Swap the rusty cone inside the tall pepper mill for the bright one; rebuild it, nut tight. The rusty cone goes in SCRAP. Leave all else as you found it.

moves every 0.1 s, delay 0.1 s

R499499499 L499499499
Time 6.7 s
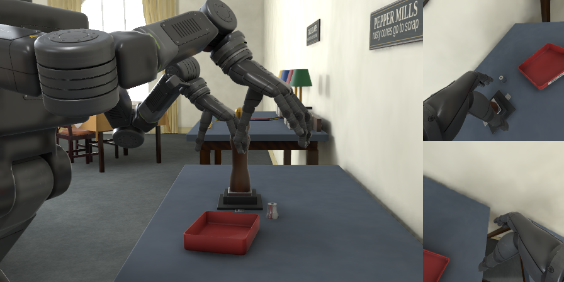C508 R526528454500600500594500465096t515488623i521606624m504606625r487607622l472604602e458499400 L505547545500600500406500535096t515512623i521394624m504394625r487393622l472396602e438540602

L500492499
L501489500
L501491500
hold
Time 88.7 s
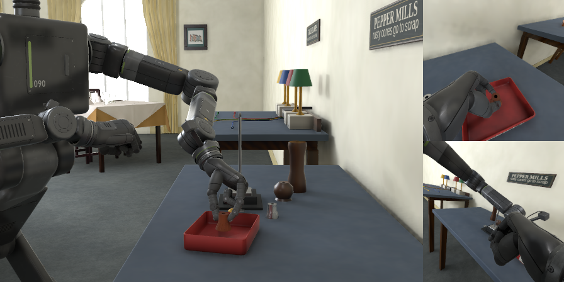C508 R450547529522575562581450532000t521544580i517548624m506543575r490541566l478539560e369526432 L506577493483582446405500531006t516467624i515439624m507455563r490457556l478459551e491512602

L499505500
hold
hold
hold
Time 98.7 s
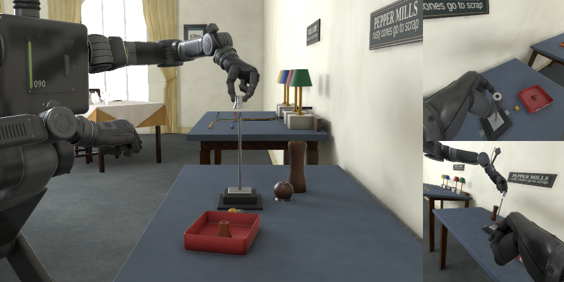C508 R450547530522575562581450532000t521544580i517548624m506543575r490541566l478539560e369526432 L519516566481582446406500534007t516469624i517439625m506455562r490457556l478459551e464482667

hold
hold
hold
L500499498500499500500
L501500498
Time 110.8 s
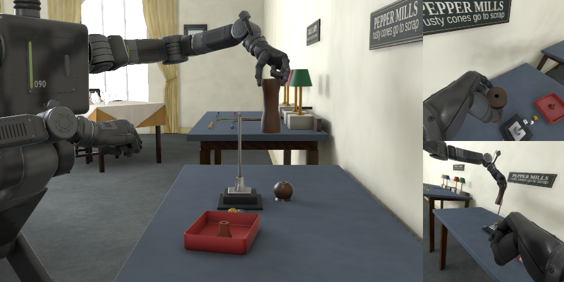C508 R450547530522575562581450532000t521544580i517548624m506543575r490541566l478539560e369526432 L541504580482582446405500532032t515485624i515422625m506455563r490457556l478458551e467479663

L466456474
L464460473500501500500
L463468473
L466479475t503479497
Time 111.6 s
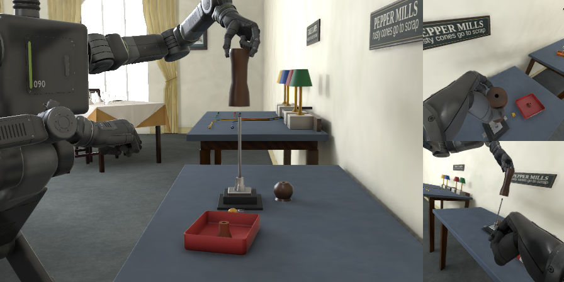C508 R450547530522575562581450532000t521544580i517548624m506543575r490541566l478539560e369526432 L519488565482582446405500532032t516486625i515423625m506455563r490457556l478458551e468475663

hold
L499499499500501500500
hold
hold
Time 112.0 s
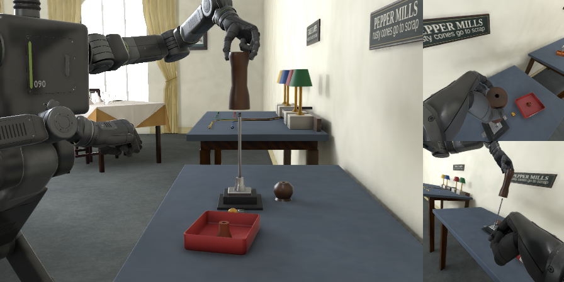C508 R450547530522575562581450532000t521544580i517548624m506543575r490541566l478539560e369526432 L519489565481582446406500533032t516486625i515423625m506455563r490457556l478458551e467476663

L500498500
L500502500
L500508500
L500515500
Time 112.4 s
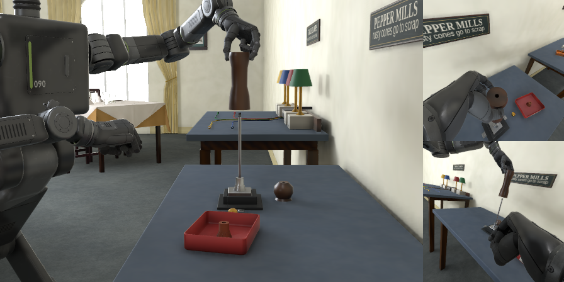C508 R450547530522575562581450532000t521544580i517548624m506543575r490541566l478539560e369526432 L520489565481582446406500533032t516486625i515423625m506455563r490457556l478458551e467476663

L500518500
L499525499
L499534499t501479496
L499543499
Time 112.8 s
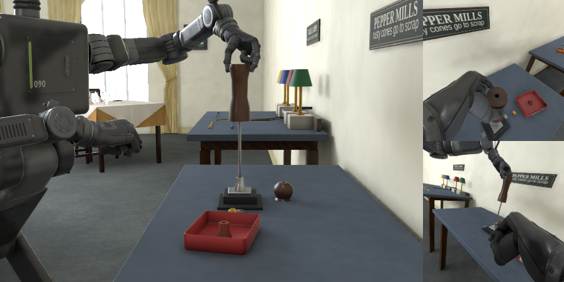C508 R450547530522575562581450532000t521544580i517548624m506543575r490541566l478539560e369526432 L520498565481582446406500533032t516486625i515423625m506455563r490457556l478458551e466478664

L499548499
L500550499e497506503
L500550499e499505502
L499549499e501505500
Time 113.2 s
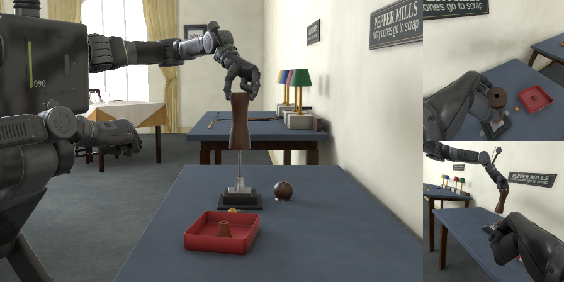C508 R450547530522575562581450532000t521544580i517548624m506543575r490541566l478539560e369526432 L520518565481582446406500533032t516485624i515422625m506455563r490457556l478458551e464482666

L499550500e502506499
L499545499
L499539500
L499529499
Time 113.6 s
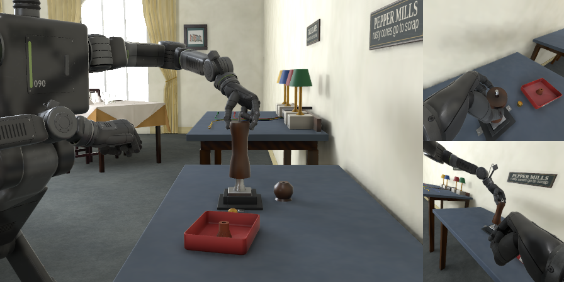C508 R450547530522575562581450532000t521544580i517548624m506543575r490541566l478539560e369526432 L520537565481582446406500533032t516486624i515423625m506455563r490457556l478458551e465484665

L499519499
L500509499
hold
hold
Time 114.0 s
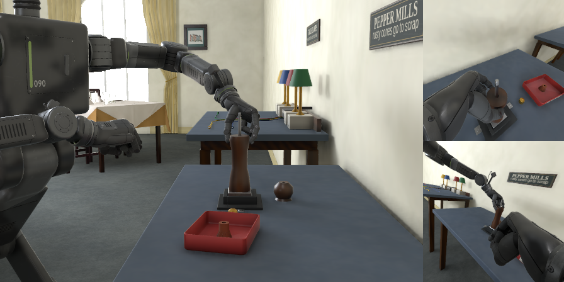C508 R450547530522575562581450532000t521544580i517548624m506543575r490541566l478539560e369526432 L520544565481582446406500533032t516485624i515423625m506455563r490457556l478458551e467485664

hold
hold
Lt500479496
L500499499
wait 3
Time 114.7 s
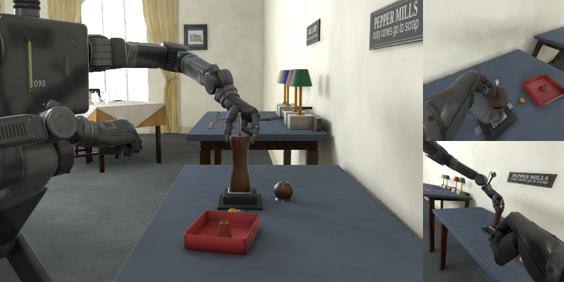C508 R450547530522575562581450532000t521544580i517548624m506543575r490541566l478539560e369526432 L520544565481582446406500533033t515486625i515422625m506455563r490457556l478458551e467485664

Lt500489499i501511499
Lt500501500i500501500
Li500499500
Lt500501500i500499500
Lt500501500i500498500
L500500500t500502500i500498500
L502496505t500506500i500494500m500501502r500501502l500501501
L505490514t500507500i500493500m500501506r500502504l500501503
L510484523501501499500t500505500i500494500m500502507r500503505l501502506
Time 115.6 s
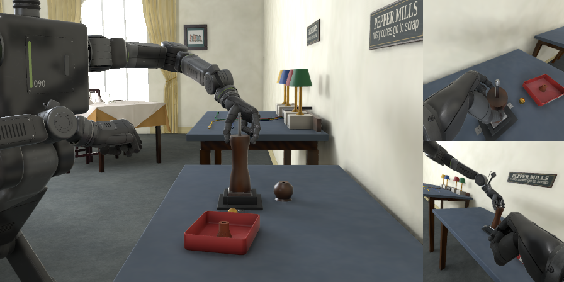C508 R450547530522575562581450532000t521544580i517548624m506543575r490541566l478539560e369526432 L520544566481582446406500533039t515490625i515418625m506456563r490457556l478459551e466485664

L515483529503504498500m500500506r500501506l500500504
L518489523505509496500m500500505r500501504l500500502
L519500510507513493500r500500504l500500502
L518510498508515492500m500500502r500500502
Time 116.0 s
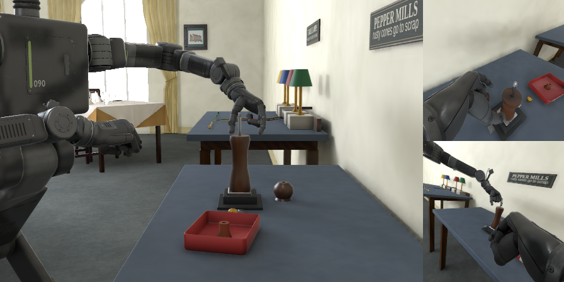C508 R449547530522575562581450532000t521544580i517548624m506543575r490541566l478539560e369526432 L526539576480584450408501538046t515495625i515412625m506457572r490460563l478460556e462485668

L518515494509516491500m500500501r500500502
L517515494509516491500l500500502
L517514495509516491500e521497481
L516514495509516492500
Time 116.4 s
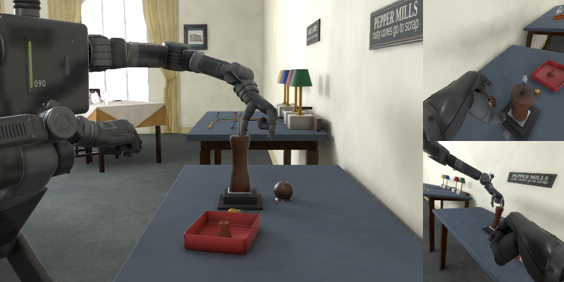C508 R450547530522575562581450532000t521544580i517548624m506543575r490541566l478539560e369526432 L533544575481591464418506557046t515495625i515412625m506457574r490460566l478460558e470485662

L517514495509516491500l501501501
L516515495509516491500
L516515495509516491500
L516514495509516491500
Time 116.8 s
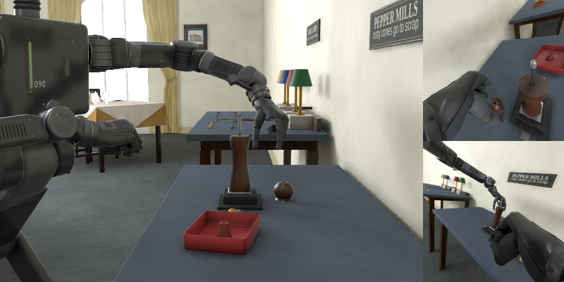C508 R450547530522575562581450532000t521544580i517548624m506543575r490541566l478539560e369526432 L540550574486597479433506574046t515495625i515412625m506457574r490460566l479461560e477485654

L516514495509516491500
L516516495509515491500
L515519495509515492500
L512522496507512493500
